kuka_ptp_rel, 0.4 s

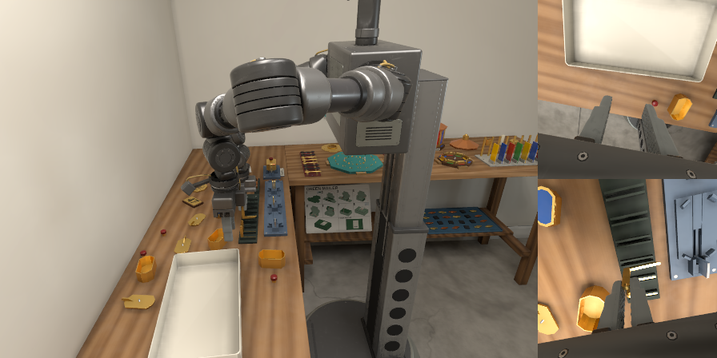R joints 73 10 -106 91 -71 -17 78, 455 -77 107, 1 0 -100, -100 -4 -1, 9. L joints 107 50 -121 121 -69 1 -22, 441 341 284, 1 0 -100, 0 -100 0, 40. Torso joints 902. Base. Camera 318 1044 762, 3 -90 -43, -100 -1 -4

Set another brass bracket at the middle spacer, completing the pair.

R: PTP_REL {A1 5.77, A2 5.85, A3 -7.54, A4 16.38, A5 3.90, A6 -0.96, A7 -19.54}
R: GRIP(0.0)
L: PTP_REL {A1 0.06, A2 -0.07, A3 0.03, A4 -0.05, A5 -0.05, A6 0.11, A7 0.03}
